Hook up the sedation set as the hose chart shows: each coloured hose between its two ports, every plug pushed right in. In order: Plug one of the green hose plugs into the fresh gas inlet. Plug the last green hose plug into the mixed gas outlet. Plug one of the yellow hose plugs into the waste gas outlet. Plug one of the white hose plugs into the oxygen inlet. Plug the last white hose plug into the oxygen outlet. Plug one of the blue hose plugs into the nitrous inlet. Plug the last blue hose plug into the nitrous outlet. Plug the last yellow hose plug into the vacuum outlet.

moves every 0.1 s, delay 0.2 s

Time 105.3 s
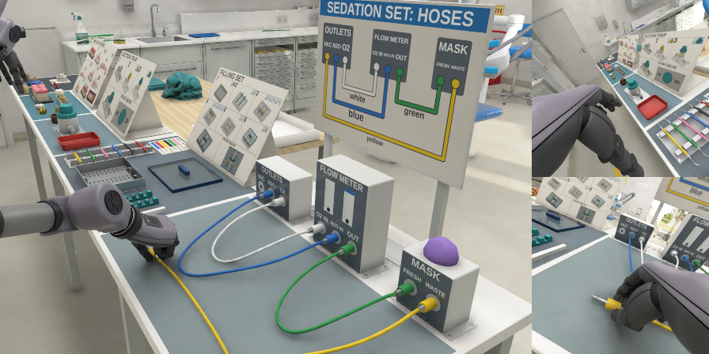C523 R442635462488595528582494557010t515534624i522560625m505558625r489540560l473538554e389562369 L323572585518597515542506410096t515512623i526395624m505394625r484394622l460398603e313576492

R500495498500501500500
R501488498500502500500t503518493i499489496m500491496r500501498l500501498
R503478498499504500500t502515495i499491497m500493497r500501498
R505470500499507501500l500501499
R509471509498513504500r500501499l500501499
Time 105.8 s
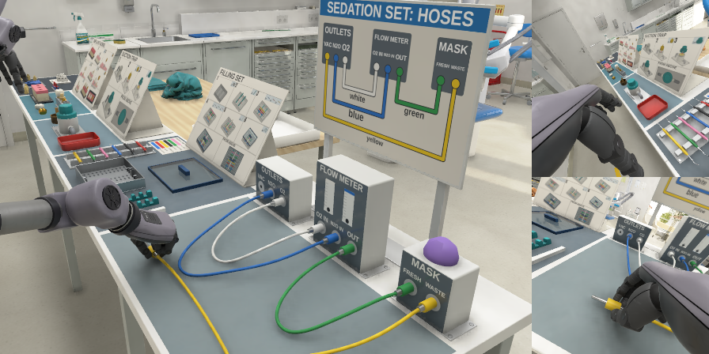C523 R442630461489596527584494554011t515534624i522560625m505558625r488542557l473539552e389560367 L323572585518597515542506410096t515512623i526395624m505394625r484394622l460398603e313576492

R514476520498520506500t503517495i499490497l500501499
R518481532497526508500t503519493i499489496m500492496r500501500
R520485538497529510500t503521493i499488496m500490496
R522486541498531511500t503522492
R523488541499532510500
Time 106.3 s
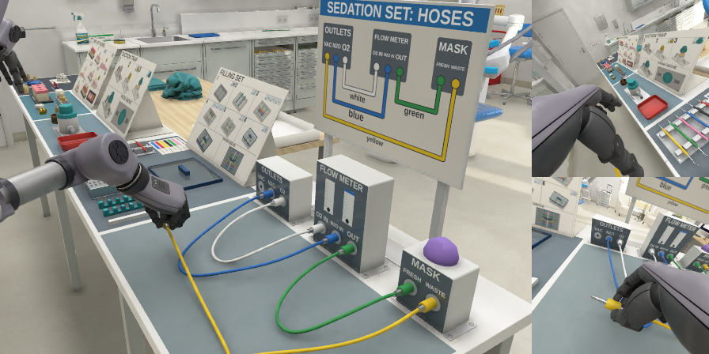C523 R450618473488595528598507518011t515534624i522560625m505558625r488543556l472540551e388571385 L323572585517597515542506410096t515512623i526395624m505394625r484394622l460398603e313576492

R522493542500532506500m500490495
R521498543500533502500
R520504542498533497500
R520508543496532494500
R520511545495532493500
